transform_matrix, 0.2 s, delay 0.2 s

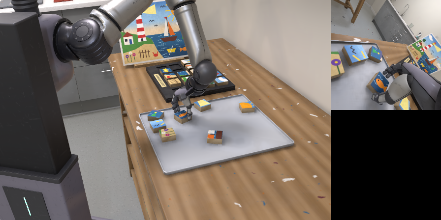R 220 -375 29, 0 0 -100, 64 77 0, 51, tips 12 8 105, 20 71 105, 6 71 105, -8 34 55. Base. Camera -721 -599 610, 83 25 -51, 26 -96 -5
matrix: -0.771 0.637 -0.003 0.220 0.637 0.771 0.001 -0.375 0.003 -0.001 -1.000 0.029; gripper: 0.051; thumb: 0.012 0.008 0.105; index: 0.020 0.071 0.105; middle: 0.006 0.071 0.105; ring: -0.008 0.034 0.055
base: 0.000 0.000 0.000

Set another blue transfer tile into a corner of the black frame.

matrix: -0.771 0.637 -0.003 0.220 0.637 0.771 0.000 -0.374 0.003 -0.002 -1.000 0.026; thumb: 0.012 0.007 0.105; index: 0.020 0.072 0.105; middle: 0.005 0.071 0.105
